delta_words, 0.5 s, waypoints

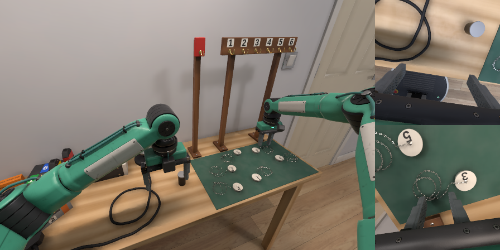R 400 494 685, 0 100 0, -98 0 -18, 39. L -62 396 351, 0 100 0, 94 0 35, 110. Camera 528, 0 49 87, 100 0 0

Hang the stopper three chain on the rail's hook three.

R right 4 down 16 near 19 ccw 2 close 28 L right 0 tipaway 0
